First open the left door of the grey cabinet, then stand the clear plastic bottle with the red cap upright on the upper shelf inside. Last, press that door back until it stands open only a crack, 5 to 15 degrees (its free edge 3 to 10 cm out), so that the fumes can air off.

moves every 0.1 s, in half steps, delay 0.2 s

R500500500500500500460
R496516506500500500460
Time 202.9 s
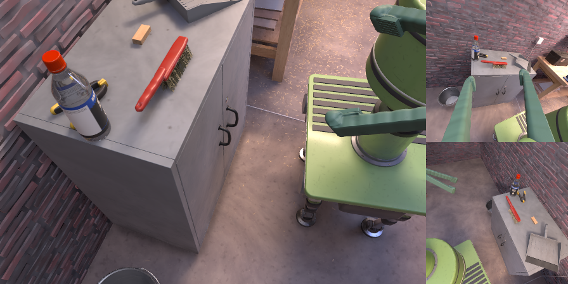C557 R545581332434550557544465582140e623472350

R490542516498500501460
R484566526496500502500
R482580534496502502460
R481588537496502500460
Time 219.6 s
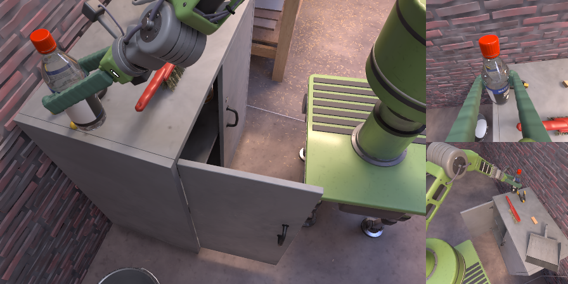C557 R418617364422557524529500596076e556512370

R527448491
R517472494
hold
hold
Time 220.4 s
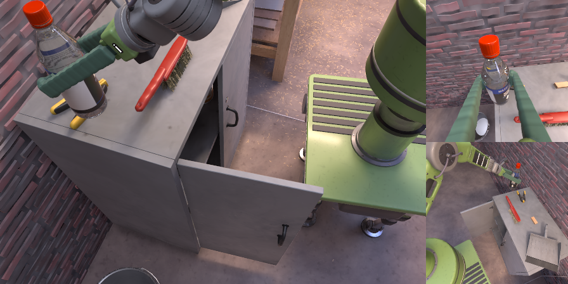C557 R425607362422558524529500596076e563501370

R603486485500504496500
R607488485
R610492486500504496500
R611500488
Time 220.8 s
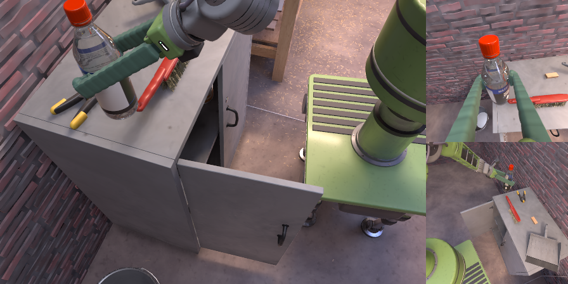C557 R447604359422558524530500595076e574489369

R611510488
R606524493500502496500
R602540497500504496500
R591560503
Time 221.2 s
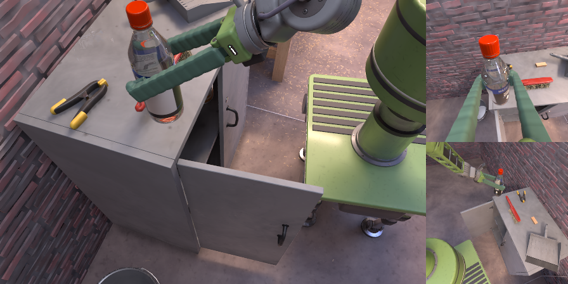C557 R471606357424559525531500595076e585481366

R580574506
R566586511501502497500
R552594514
R538600517501502497500
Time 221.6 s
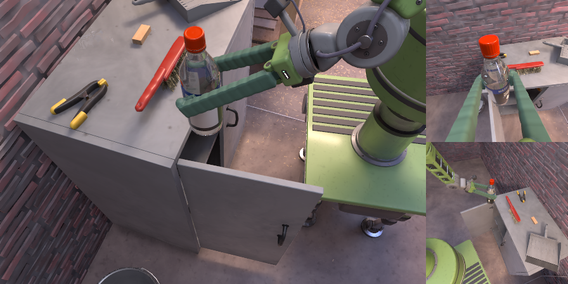C557 R488622358424559526532500595076e584485359

R530604518502502499500
R523604519
R517604520
R513604525502500499500
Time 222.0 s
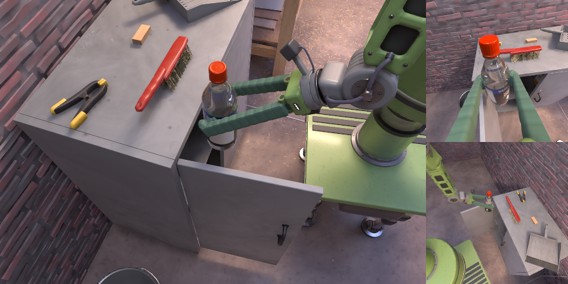C557 R495646362424559528533499594076e573502350

R511602526
R510602524500500500500
R507602526
R504602529500500500500
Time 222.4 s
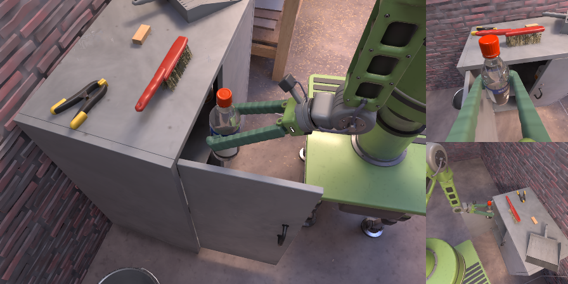C557 R497669367423558528534499594076e562525345

R499602530
R494600532
R487598536498498501500
R479596538
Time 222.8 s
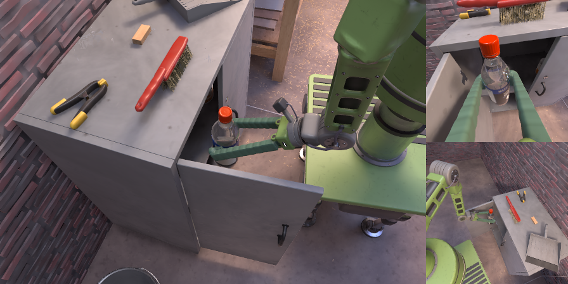C557 R496693374423557529534499594076e554550347

R474592541499498498500
R465588541
R456584541496498497500
R437570539
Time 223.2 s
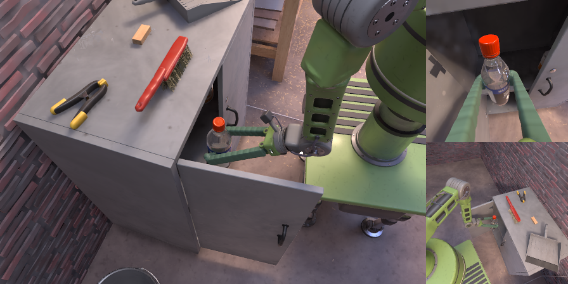C557 R490715383422556528533499594076e548572357

R422552536
R412532534
R411520532
R418514529
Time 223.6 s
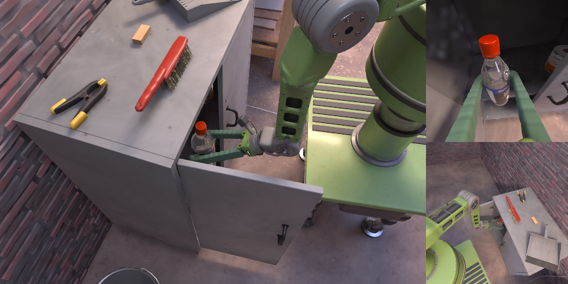C557 R474729391422557527533500595076e545585371

R429512523
R444516518
R457518513
R475518508
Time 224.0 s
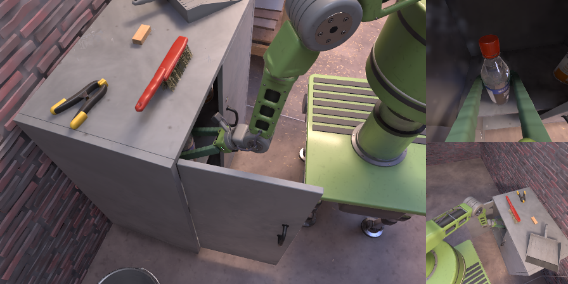C557 R458734396423558527533500595076e545593380

R487516505
R494510501
R499504498
R499500498
